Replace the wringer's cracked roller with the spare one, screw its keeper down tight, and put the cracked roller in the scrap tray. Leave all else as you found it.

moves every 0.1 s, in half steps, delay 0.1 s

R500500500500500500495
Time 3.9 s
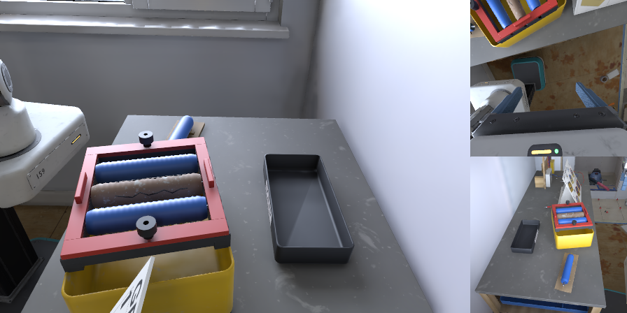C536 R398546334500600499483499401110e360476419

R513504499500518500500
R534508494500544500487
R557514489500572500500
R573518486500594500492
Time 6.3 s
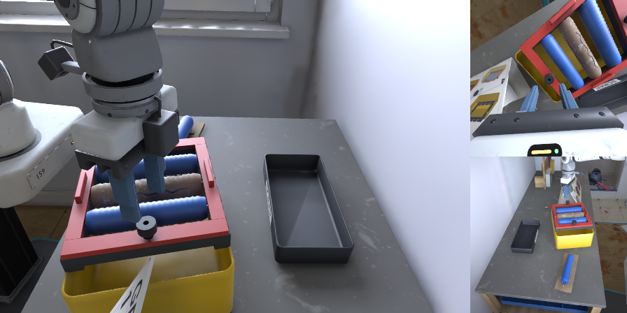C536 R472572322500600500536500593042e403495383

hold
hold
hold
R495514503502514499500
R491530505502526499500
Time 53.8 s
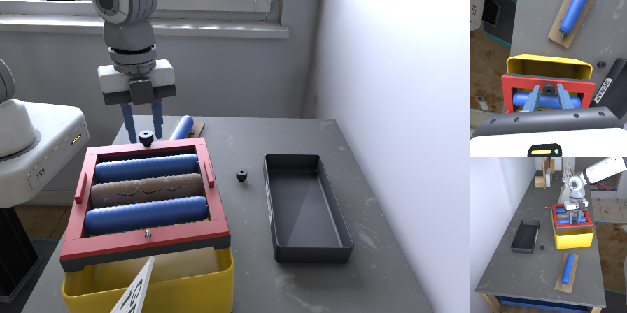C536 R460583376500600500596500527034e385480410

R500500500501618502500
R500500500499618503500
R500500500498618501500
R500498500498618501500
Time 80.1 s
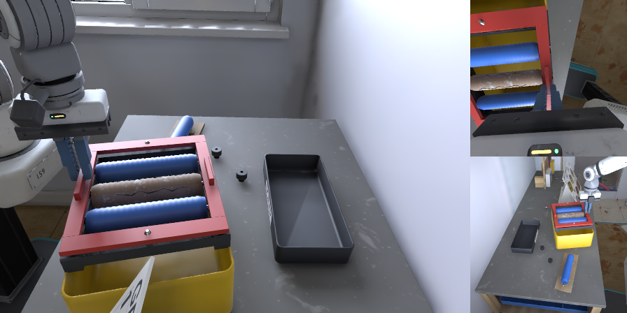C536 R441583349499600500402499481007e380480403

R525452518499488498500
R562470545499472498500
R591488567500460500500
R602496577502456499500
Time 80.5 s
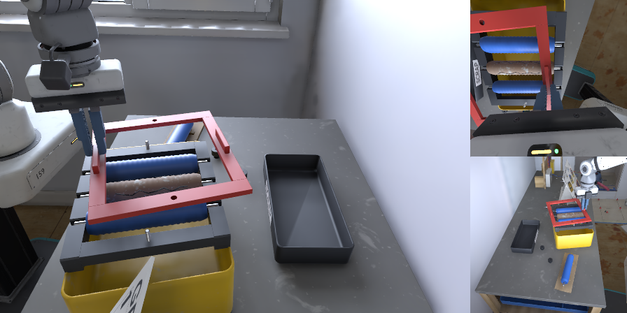C536 R450575355500600499405499467007e379479406

R602498577502454499500
R603498578501454497500
R604500577501454497500
R604500577501454497500
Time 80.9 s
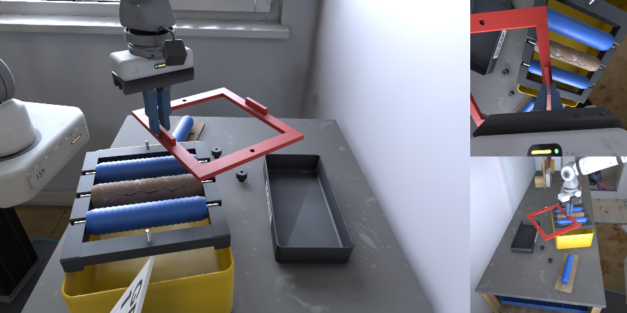C536 R471574372499600499421499438007e390482407

R603500576502454499500
R604500577502454499500
R604500577503456498500
R604500577502456496500
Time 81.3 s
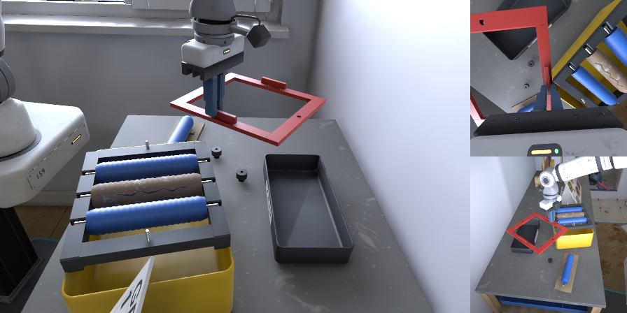C536 R493575388499600499446499416007e404487409

R604498577501454497500
R603498578502454499500
R601508575502456499500
R595522569501458497500
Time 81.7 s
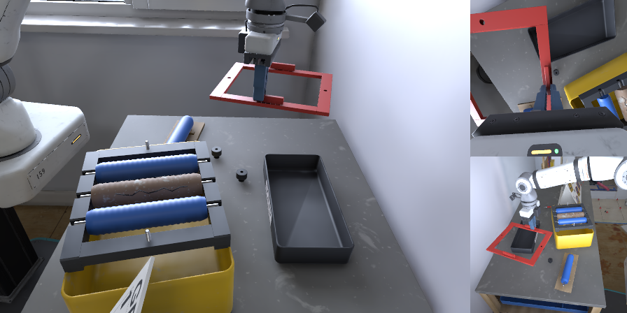C536 R515575404499600500477500403007e421497413

R579544558501466497500
R552570541502478499500
R528588520502488499500
R511594507
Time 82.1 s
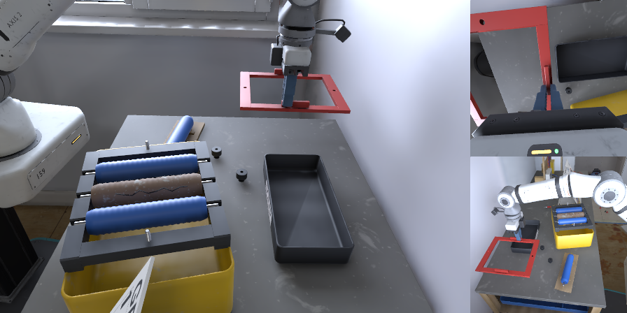C536 R529586415499600499498499400007e436511418

R503594501
R499594498
R499590498
R498582501
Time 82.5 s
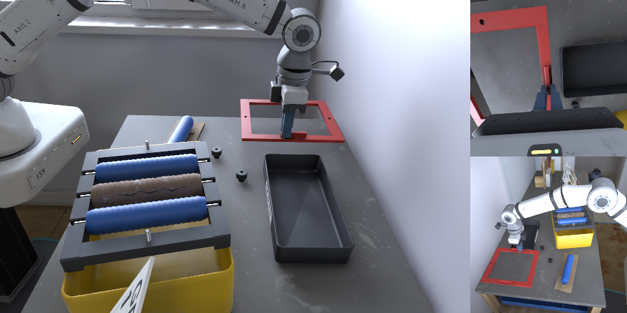C536 R530606415500600499499499400007e441517418

R498564501
R500542500
R499522498502498499515
hold
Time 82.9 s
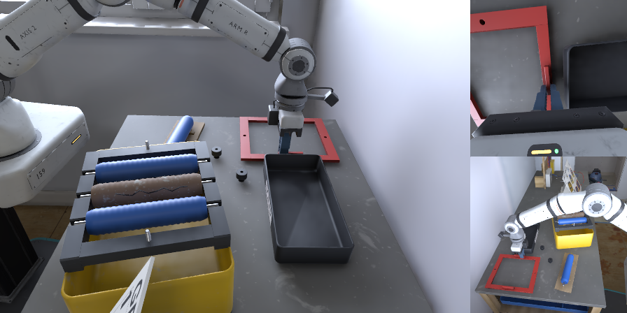C536 R530619415500600499499499400007e444522418

R498500501500500500500
hold
hold
hold
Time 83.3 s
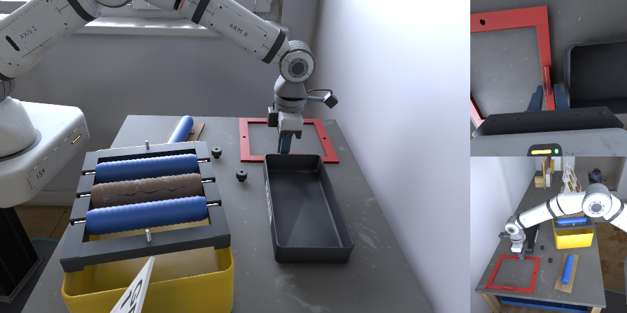C536 R530619415500600500500500400022e444522418

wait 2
R500474500
R500446500
R500414500500498500500
R497394499
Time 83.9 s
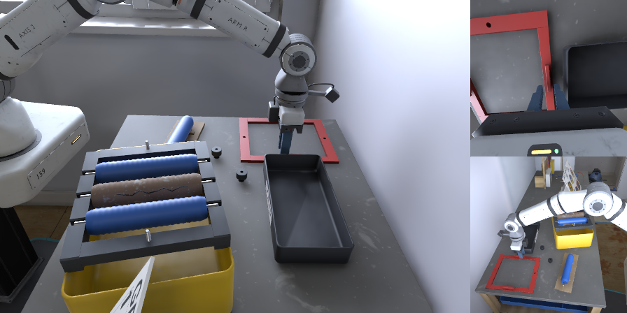C536 R530614415500600500500500400022e443520418

R499380498500496500500
R496378498500496500500
R485384486500494500500
R470392469500494500505
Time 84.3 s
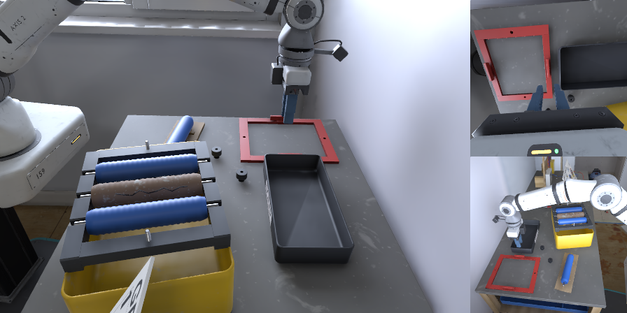C536 R529590415500600500502500400022e438513418

R447418446500494500500
R429450428501494502507
R417480417501494502500
R415494413500494500503
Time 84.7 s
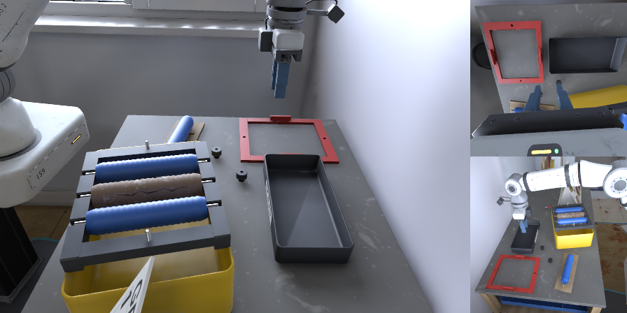C536 R520573405500600500507500400031e427502414

R414500411500494500500
R414498411500494500504
R414500411498494501500
R414500411498494501504
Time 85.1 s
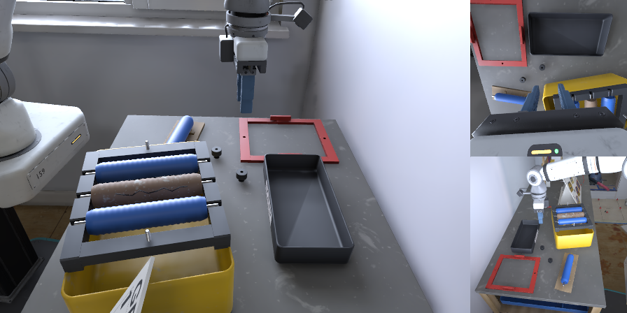C536 R502572386501600500511500401038e413492408

R415500413500494500500
R414498411501494502503
R414498411499494503500
R416502415498494501503
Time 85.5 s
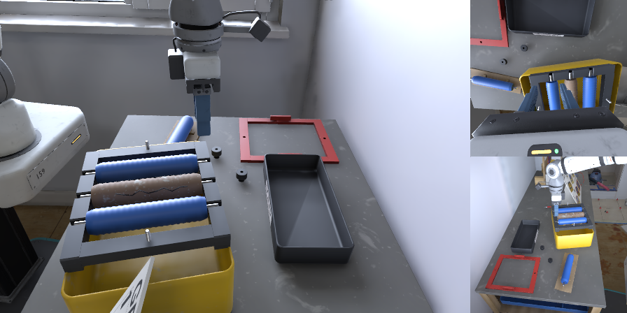C536 R484572368501600501515501401045e401487403

R423510422
R435516434500496500500
R461524458
R485528483
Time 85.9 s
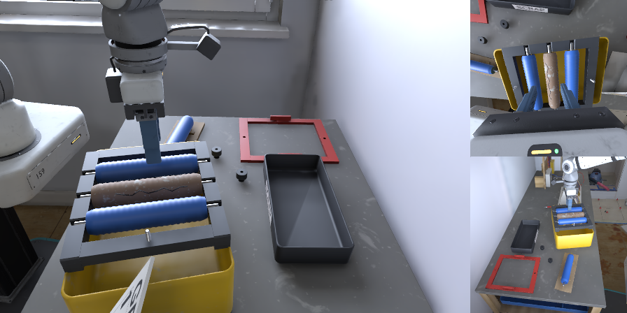C536 R468574351501600501519500402048e393484399

R499522498
hold
R500502500
hold
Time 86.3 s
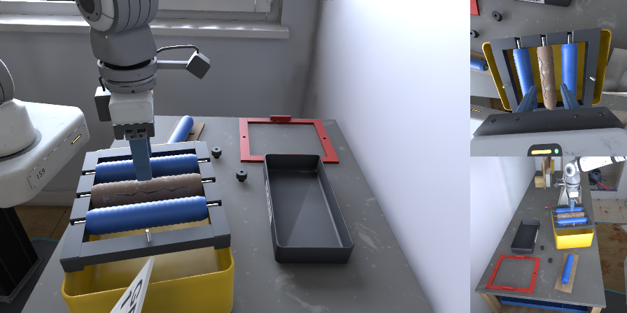C536 R466578349500600500519500402048e394485398

hold
R500500500
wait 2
R501518502
R503538501500498500500
R503550501
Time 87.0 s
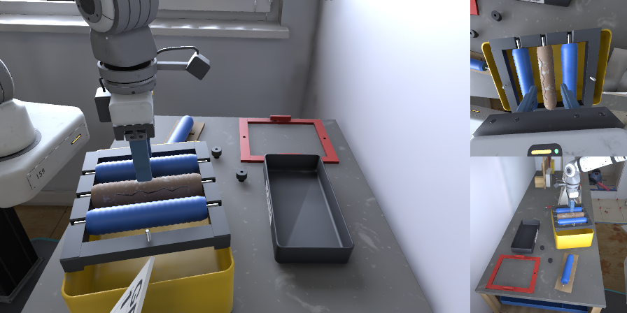C536 R466580349500600500519500402048e394485398

R500548500
R498542501
R500534500
R500520500
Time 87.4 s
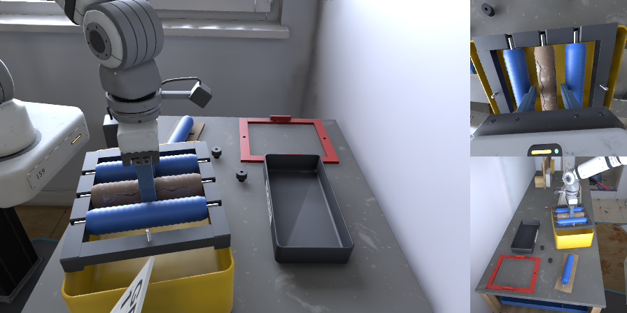C536 R466590349500600500520500402048e397487395

R500508500
hold
hold
R500500500500500500460
R500498500500500500460
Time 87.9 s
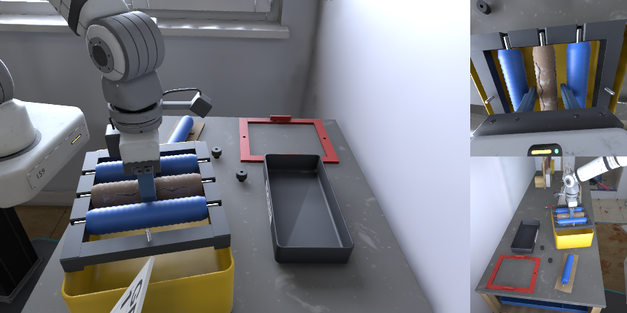C536 R466592349500600500520500402048e398487395

R500498500500500500460
R500500500500500500461
hold
hold
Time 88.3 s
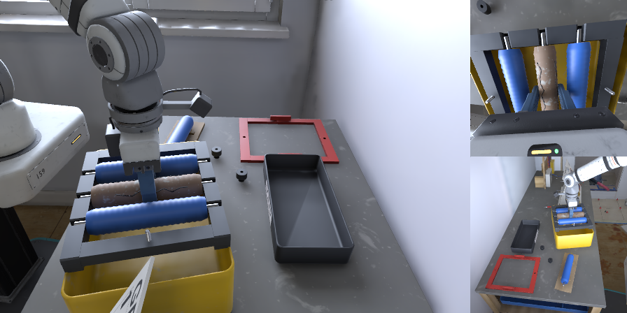C536 R466592349500600500520500402037e398487395

R500494500
R500472500
R503446501500502500500
R520424507499514498500
R544420516499530498500
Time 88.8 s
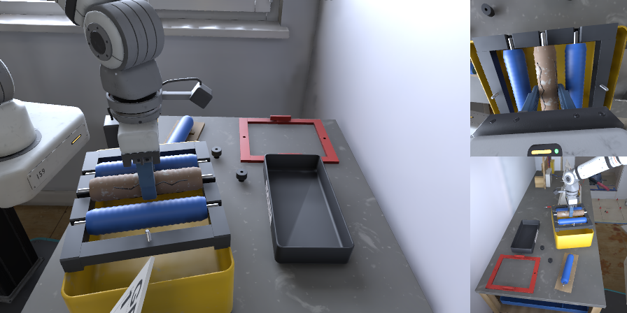C536 R466589349500600500520500402036e397486396

R579446527500554500500
R609478538502574499500
R626498543502584499500
R627500545501584497500
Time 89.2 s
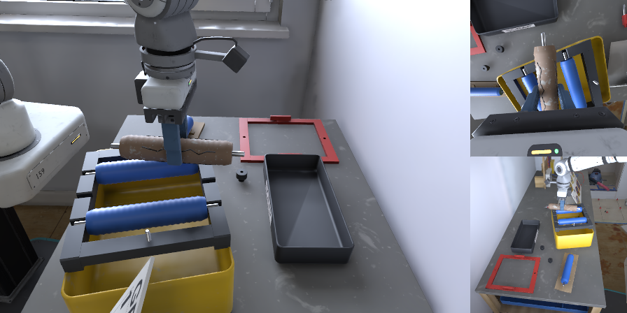C536 R481576355501600500484500401036e403489397

R624500544501584497500
R624500544502586496500
R626502543502588496500
R623510543502586496500
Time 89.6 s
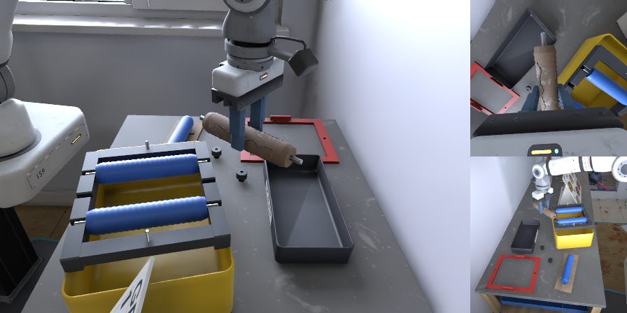C536 R508576364502600500430501429036e421500397

R608542536502582496500
R584576527502574496500
R549598512502558496500
R521600504501540497500
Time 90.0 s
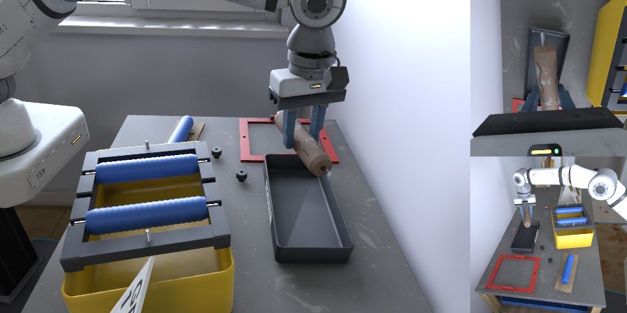C536 R530584372504600500402504480036e438518398

R504580500501522497500
R502550499500510500500
R499524498
R499512498
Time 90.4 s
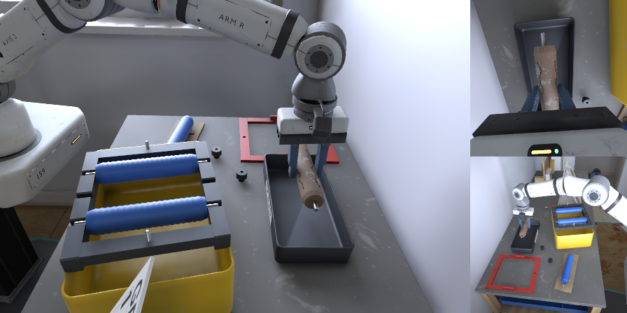C536 R533601373505600500400505500036e442524398

hold
hold
hold
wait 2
R504524500
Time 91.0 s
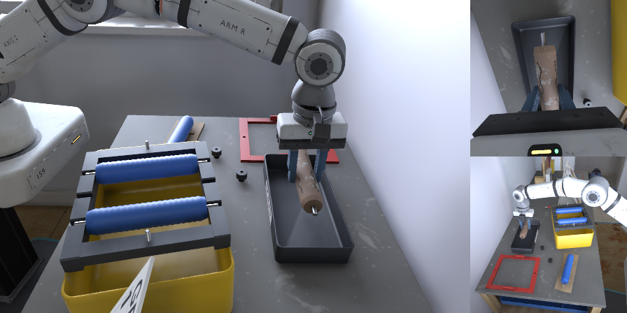C536 R533602372505600500400505500036e442525397

R507550500
R507568500
R503568501
R500552500
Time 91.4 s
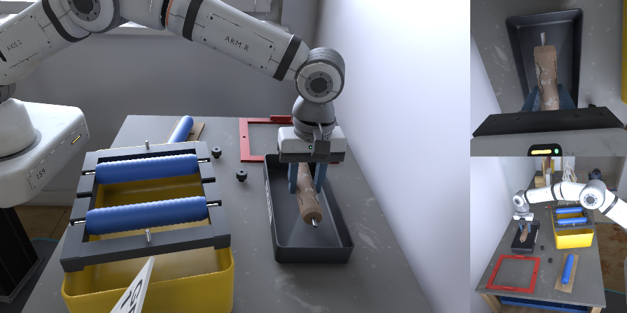C536 R534611372504600500400504500036e444528397

R498534501500500500513
R498514501
hold
hold
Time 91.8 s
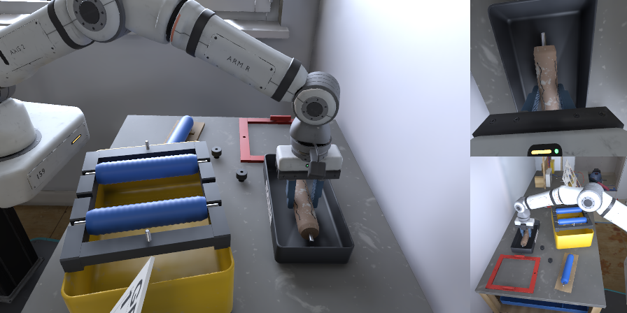C536 R534619373504600500400504500038e446531397

hold
hold
hold
hold
R499476498
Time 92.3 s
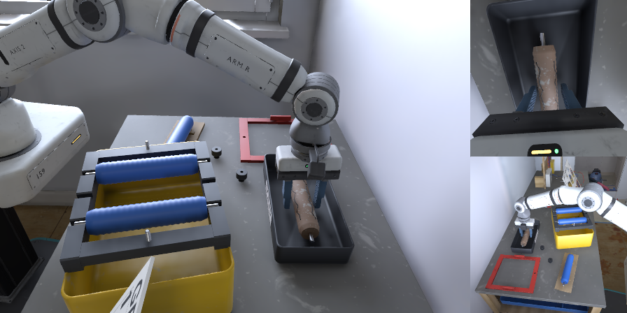C536 R534619373504600500400504500049e446531397

R499448498
R500414500
R494400506500494500500
R469416526500462500500
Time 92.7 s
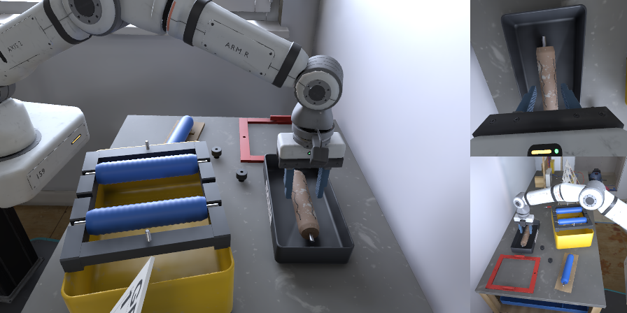C536 R534612372504600500400504500049e444528397

R439446550497426499500
R421472566496404500500
R415488572495396503500
R414500570498394504500
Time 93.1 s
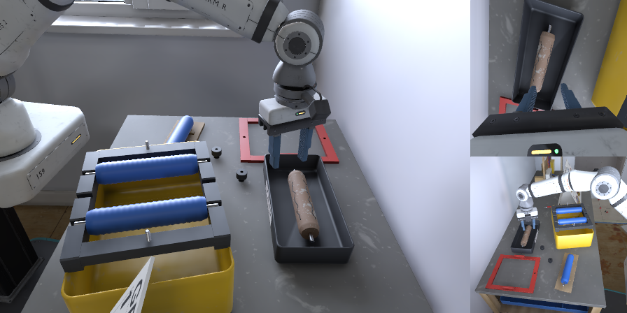C536 R524597381505600500410505457049e434511403

R415502572498394504500
R416500569497394502500
R417498571497394502500
R417500571499396503500
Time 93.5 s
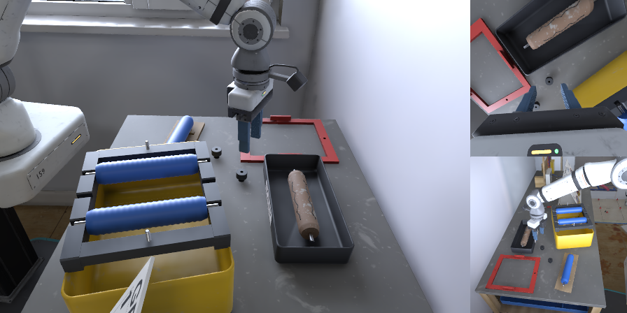C536 R506597396503600499466501406049e421497410

R415500572499396503500
R414500570499394503500
R414500570499394503500
R415500569499394503500
